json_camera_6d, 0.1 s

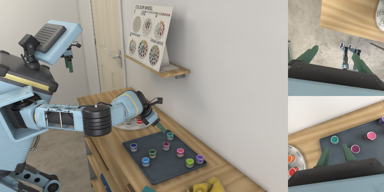R 85 155 1262, 59 65 49, 34 35 -87, 42. L -477 -177 1638, 4 92 39, 44 33 -84, 110. Base. Camera 717, -4 -92 -39
{"right": {"position": [0.085, 0.155, 1.262], "rotation": [0.736, -0.677, 0.013, 0.338, 0.351, -0.873], "gripper": 0.042}, "left": {"position": [-0.477, -0.177, 1.638], "rotation": [0.898, -0.200, 0.391, 0.438, 0.333, -0.835], "gripper": 0.110}, "base": [0.000, 0.000, 0.000]}

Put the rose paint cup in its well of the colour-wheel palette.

{"right": {"position": [0.114, 0.172, 1.221], "rotation": [0.739, -0.673, 0.001, 0.323, 0.353, -0.878], "gripper": 0.042}, "left": {"position": [-0.477, -0.177, 1.639], "rotation": [0.898, -0.201, 0.391, 0.438, 0.334, -0.835], "gripper": 0.110}, "base": [0.000, 0.000, 0.000]}
